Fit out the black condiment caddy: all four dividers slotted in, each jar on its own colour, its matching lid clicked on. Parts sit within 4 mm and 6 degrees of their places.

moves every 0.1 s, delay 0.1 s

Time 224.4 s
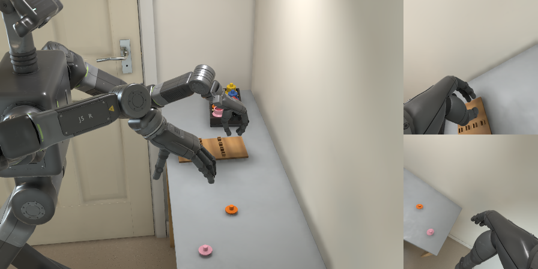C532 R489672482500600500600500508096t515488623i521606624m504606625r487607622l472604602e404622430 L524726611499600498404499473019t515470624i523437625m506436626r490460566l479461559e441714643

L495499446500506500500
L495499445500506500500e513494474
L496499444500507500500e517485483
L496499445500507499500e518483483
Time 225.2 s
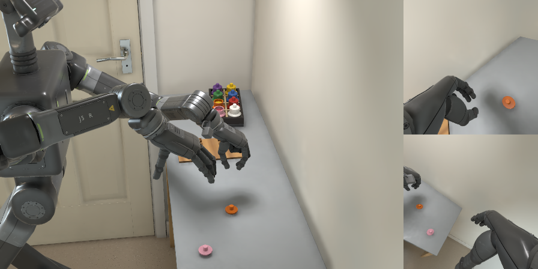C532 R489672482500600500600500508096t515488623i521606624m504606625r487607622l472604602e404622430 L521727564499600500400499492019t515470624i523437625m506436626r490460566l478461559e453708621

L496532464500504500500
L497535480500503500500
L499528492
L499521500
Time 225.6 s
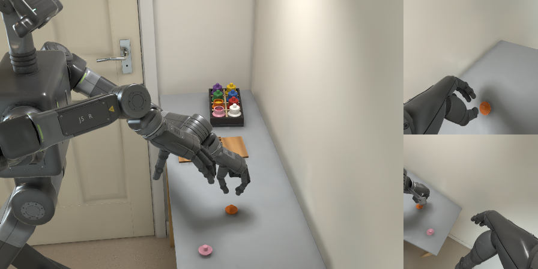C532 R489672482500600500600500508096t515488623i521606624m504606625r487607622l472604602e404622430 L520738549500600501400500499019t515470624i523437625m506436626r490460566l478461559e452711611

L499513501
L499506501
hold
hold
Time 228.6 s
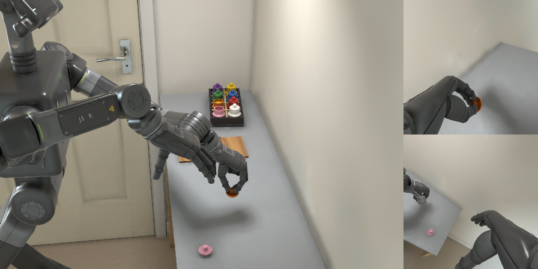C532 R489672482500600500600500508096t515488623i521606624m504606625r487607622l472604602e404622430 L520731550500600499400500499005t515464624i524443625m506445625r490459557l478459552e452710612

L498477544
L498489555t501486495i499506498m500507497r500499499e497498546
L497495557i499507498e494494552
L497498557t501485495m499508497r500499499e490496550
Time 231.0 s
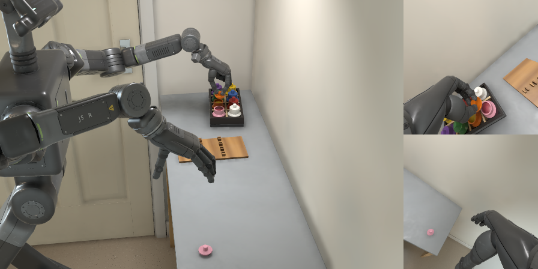C532 R489672482500600500600500508096t515488623i521606624m504606625r487607622l472604602e404622430 L513723682500600499400500498004t516463624i525443625m506445625r490457556l478458551e414695681

L499509528
L499510514501499500500
L499509504t500490497i498507497m500504498
L500506499
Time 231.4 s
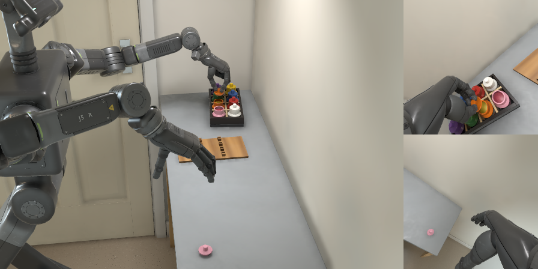C532 R489672483500600500600500508096t515488623i521606624m504606625r487607622l472604602e404622430 L513727693500600499400500498004t515463624i525443625m506446625r490457556l478458551e414694682

L500502499
hold
hold
hold
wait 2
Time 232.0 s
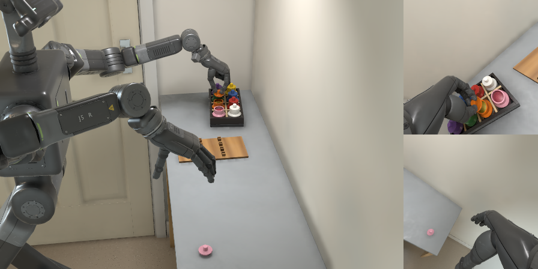C532 R489672482500600500600500508096t515488623i521606624m504606625r487607622l472604602e404622430 L513728693500600500400500497004t515464624i524443625m506446625r490457556l478458551e414695681

hold
hold
L500499499
hold
Lt502489497m500504499
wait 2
L499507499501501499500
L499516498502501499500
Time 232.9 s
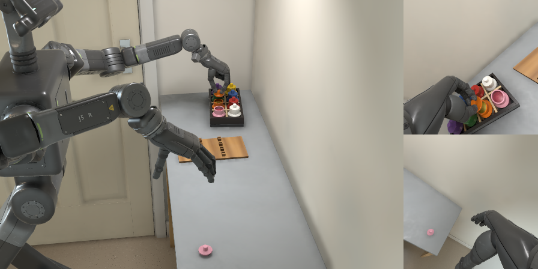C532 R489672482500600500600500508096t515488623i521606624m504606625r487607622l472604602e404622430 L513728693500600500400500497005t515464624i524443625m506445626r490457556l478458551e414695681

L499519499502500499500
L499517499
L499515500
L500515499
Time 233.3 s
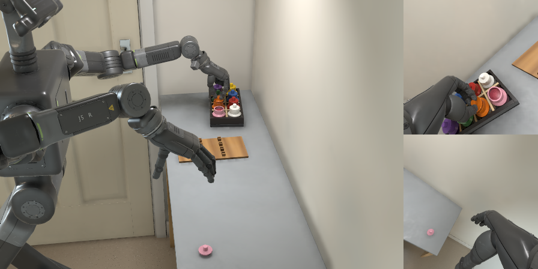C532 R489672482500600500600500508096t515488623i521606624m504606625r487607622l472604602e404622430 L513735692501600502400501498005t515464624i524443625m506445626r490457556l478458551e412697681

L500518499t501488496m500504498
L500521500t501486495i498506498m500507496
L500521500t501485495i498507498
Lt501484494i498508497m500508495
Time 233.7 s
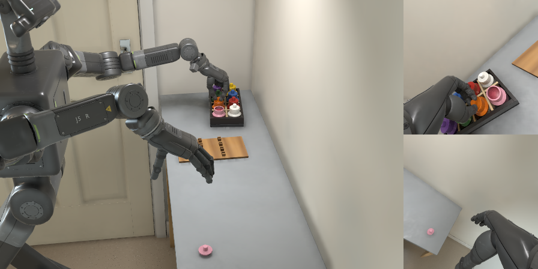C532 R488672482500600500600500509096t515488623i521606624m504606625r487607622l472604602e404622430 L512736692503600502400503498004t515463624i524443625m506445626r490457556l478458551e412698680

Li498509497m499509496
hold
Lt501488496i498506498m500506497
L500515500t501496499i499502499m500501499
L500509500t501500500i500499500m501499500
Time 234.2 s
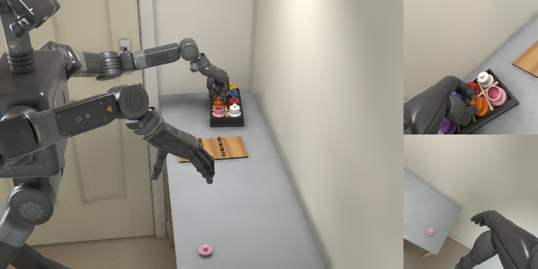C532 R488672482500600500600500509096t515488623i521606624m504606625r487607622l472604602e404621430 L513736692503600502400503498004t515464624i524443625m506446625r490457556l478458551e412698680

L500503500t500501500i500498500m500498500
L500498500t500502500i500497500m501497500
L499495499t500503500i500497500m500497500
L499491499t500504500i500496500m500496500
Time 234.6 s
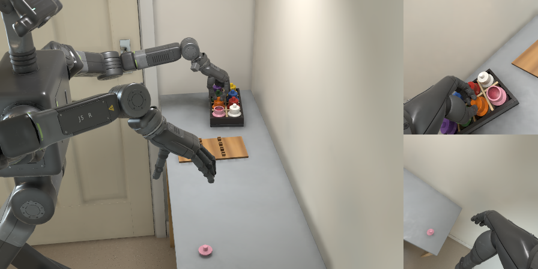C532 R489672482500600500600500508096t515488623i521606624m504606625r487607622l472604602e404622430 L513736692501600502400501498008t516465624i524441625m506444625r490457556l478458551e412698681

L500486499i500498500
L500483497i500498500m500496500r500500501l500500501e500491504
L499481488500502500500m500496500r500500503l500502504
L498481475500504500500r500501504l500501503
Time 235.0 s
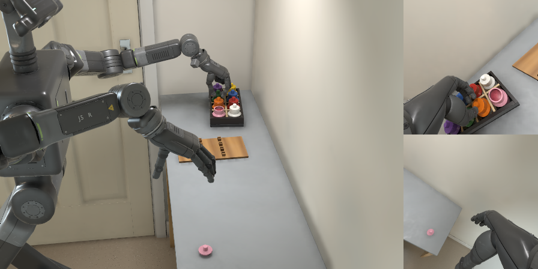C532 R489672482500600500600500508096t515488623i521606624m504606625r487607622l472604602e404622430 L513731692501600502400501498016t515469624i524437625m506439625r490457556l478458551e412696682

L497486459500507500500r500502506l501502505
L496493447500509500500t500501501r500501504l501500503
L495498441500510500500r500499503l500500503
L495499440499510500500r500500502l500500502
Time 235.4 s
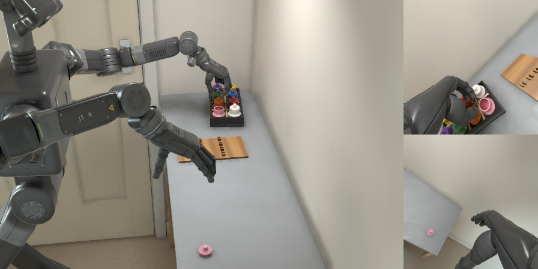C532 R489672483500600500600500508096t515488623i521606624m504606625r487607622l472604602e404622430 L512726677502600502400502507018t515470624i524437625m506436625r490459562l478460556e411695682

L496499441499509501500r500500502
L496500442499509501500
L496500441500510500500r500500501l501500501
L496499441500510500500r500501501
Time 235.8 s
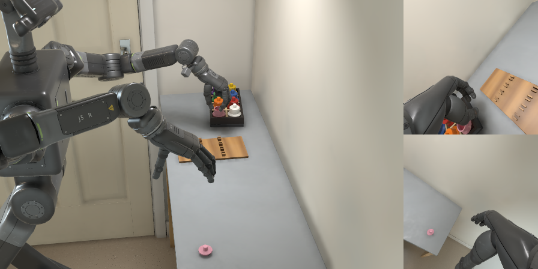C532 R489672482500600500600500508096t515488623i521606624m504606625r487607622l472604602e404622430 L510726652501600501402501520019t515470624i524437625m506436625r490459564l478460558e414699679

L496499441499510500500
L495499441499510500500r500501501l500501501
L495500441500510500500
L496499441500510500500
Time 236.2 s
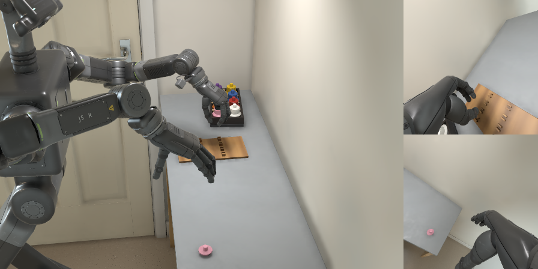C532 R489672482500600500600500508096t515488623i521606624m504606625r487607622l472604602e404622430 L509726628502600501406501534019t515470625i524437625m506436625r490460566l479461559e421704672

L496500441499510501500
L495499441499510500500
L495500442500510500500
L495499442500510500500
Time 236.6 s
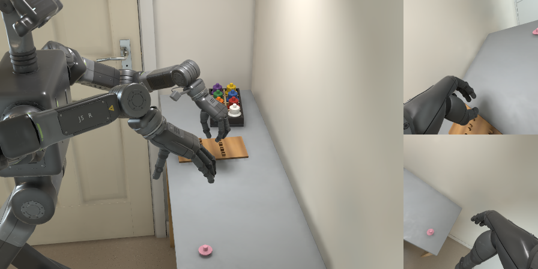C532 R489672482500600500600500508096t515488623i521606624m504606625r487607622l472604602e404622430 L507726603501600500412501547019t515470625i524437625m506436625r490460566l478461560e431708662

L495499442500510501500
L496499443499509500500
L495500442499509500500
L495500442499510500500
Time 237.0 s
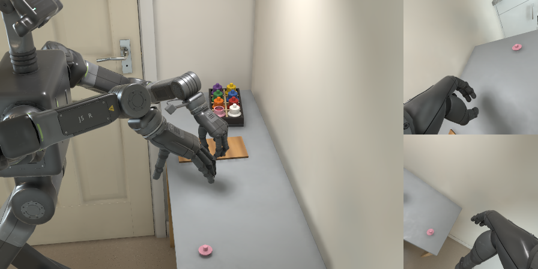C532 R489672482500600500600500508096t515488623i521606624m504606625r487607622l472604602e404622430 L506726579501600500419500559019t515470625i524437625m506436625r490460566l478461560e441710648

L495499442500510500500
L495499443500510500500
L495499443500509500500
L495499443499509500500
